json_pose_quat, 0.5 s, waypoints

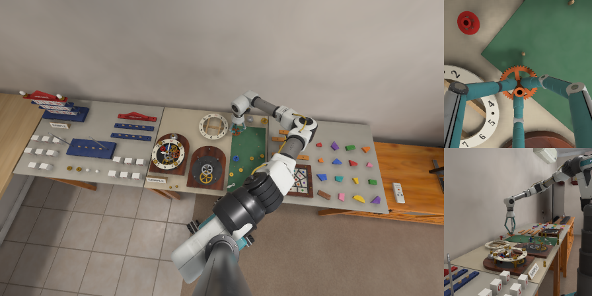R 439 -501 83, 0 0 -100, -85 53 0, 8, tips 0 -8 199, 10 5 199, -11 7 199. Base. Head -39 67. Camera 20 -50 1228, 30 -24 -92, -62 -78 0
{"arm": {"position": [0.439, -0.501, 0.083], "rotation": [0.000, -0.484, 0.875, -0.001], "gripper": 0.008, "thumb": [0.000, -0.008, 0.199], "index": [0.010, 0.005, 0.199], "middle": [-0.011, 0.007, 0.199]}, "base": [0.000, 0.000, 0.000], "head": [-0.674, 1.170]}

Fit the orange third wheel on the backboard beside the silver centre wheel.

{"arm": {"position": [0.391, -0.375, 0.117], "rotation": [-0.002, -0.267, 0.964, 0.001], "gripper": 0.000, "thumb": [0.000, 0.006, 0.193], "index": [-0.008, -0.003, 0.192], "middle": [0.009, -0.005, 0.190]}}
